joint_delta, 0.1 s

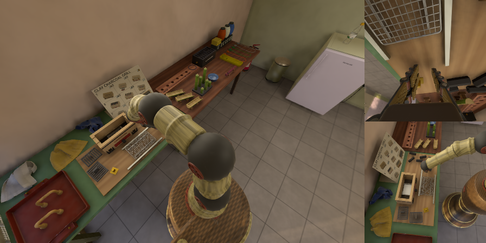R joints -2 13 72 57 -42 48 -55, 599 -119 43, -1 -50 -87, 100 -3 1, 35. Torso joints 238. Base. Camera 33 144 939, 43 -38 -82, -66 -76 0

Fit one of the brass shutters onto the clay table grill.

R501495499503501501498500 B500500500
